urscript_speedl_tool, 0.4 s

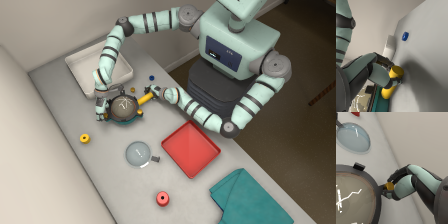R -292 892 469, 0 100 1, -31 1 -95, 24, tips 14 20 104, 19 56 105, 4 57 105. L -94 958 627, -53 85 -1, 57 34 -74, 25, tips 14 -19 104, 20 -56 105, 6 -57 105. Base. Camera 979, 1 88 48, 100 -1 0

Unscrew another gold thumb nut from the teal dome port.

speedl(in_tool([0.001, 0.003, 0.000, 0.02, 0.00, 2.09]), a=5) # right
rq_move(152) # right
set_thumb([-0.002, -0.006, 0.000]) # right
set_index([-0.002, 0.013, 0.000]) # right
set_middle([0.000, 0.009, 0.000]) # right
speedl(in_tool([0.000, 0.000, 0.000, 0.00, 0.00, 0.00]), a=5) # left
rq_move(222) # left
set_thumb([0.000, 0.000, 0.000]) # left
set_index([0.000, 0.000, 0.000]) # left
set_middle([0.000, 0.000, 0.000]) # left
set_base([0.000, 0.000, 0.000])
